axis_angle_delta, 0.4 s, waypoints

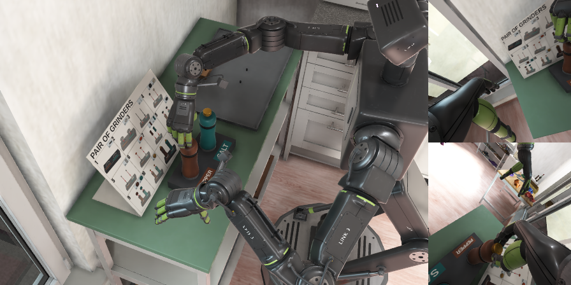R 542 98 992, 1 -1 -100, -4 100 -1, 20, tips 14 29 124, 24 63 126, 6 65 125, -10 41 64, -21 39 58. L 475 369 1024, 0 0 -100, -100 0 0, 96, tips 15 12 123, 21 -106 124, 4 -106 125, -13 -107 122, -28 -104 102. Base. Camera 260 935 2085, 15 -60 -78, -97 -23 0

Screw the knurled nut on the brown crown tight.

right position: -0.1 0.0 0.1; rotation: 0.00 -0.01 -1.00 35.6; gripper: 0.5; thumb: 0.2 1.1 -0.2; index: -0.1 -0.7 -0.2; middle: 0.0 -0.5 -0.1; ring: 0.0 0.0 -0.4; little: 0.1 0.1 -0.4
left position: 0.0 0.0 0.0; rotation: 0.87 -0.49 -0.09 0.1
base: 0.0 0.0 0.0
